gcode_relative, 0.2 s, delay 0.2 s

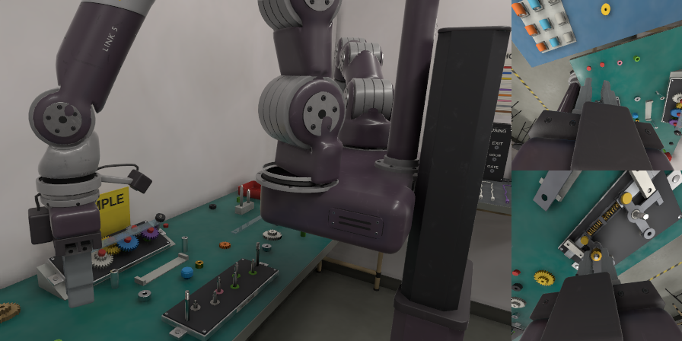R 255 -545 61, 4 -3 -100, -55 -83 0, 19. L 237 453 177, 0 0 -100, 89 -45 0, 20. Base. Camera -172 704 450, 50 -83 -24, -85 -52 4

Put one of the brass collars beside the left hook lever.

T1 G91 G1 X0.0 Y0.5 Z-5.2 A0.0 B0.0 C0.0 S9.1
